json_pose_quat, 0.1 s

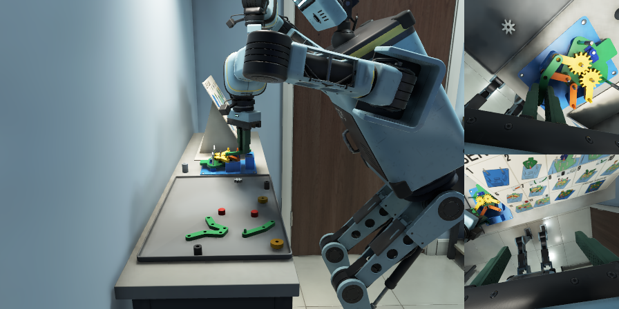R 398 -170 1145, 0 0 -100, 0 -100 0, 110. L 434 77 891, 0 0 -100, 63 -78 0, 12. Base. Camera 406 1185 1181, 6 -96 -27, -100 -5 -3
{"right": {"position": [0.398, -0.170, 1.145], "rotation": [0.000, -1.000, 0.000, 0.000], "gripper": 0.110}, "left": {"position": [0.434, 0.077, 0.891], "rotation": [0.000, 0.943, 0.332, 0.002], "gripper": 0.012}, "base": [0.000, 0.000, 0.000]}

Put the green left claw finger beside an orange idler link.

{"left": {"position": [0.434, 0.077, 0.886], "rotation": [0.001, 0.943, 0.332, 0.002], "gripper": 0.000}}
